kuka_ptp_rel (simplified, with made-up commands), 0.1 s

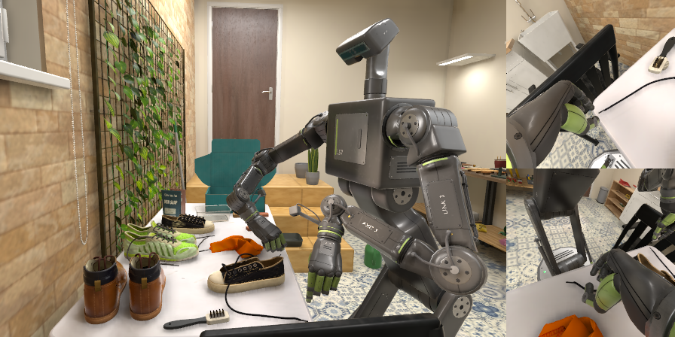R joints 48 47 -82 99 100 -76 -71, 260 -170 36, -29 -17 -94, -51 86 0, 7, tips 17 32 106, 18 63 108, 6 44 75, -10 40 66, -21 39 60. L joints 4 29 -56 130 -20 -115 113, 298 168 64, 17 -9 -98, -50 -86 0, 6, tips 15 -32 124, 15 -61 125, 6 -44 74, -10 -40 66, -21 -39 59. Torso joints 451. Base. Camera 643 811 467, -29 -95 -13, -96 29 2

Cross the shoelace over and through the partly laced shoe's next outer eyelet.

R: PTP_REL {A1 0.01, A2 0.05, A3 -0.01, A4 0.23, A5 -0.04, A6 0.04, A7 0.18}
R: GRIP(6.8)
L: PTP_REL {A1 -1.84, A2 -1.04, A3 1.74, A4 0.86, A5 -1.68, A6 0.10, A7 -2.34}
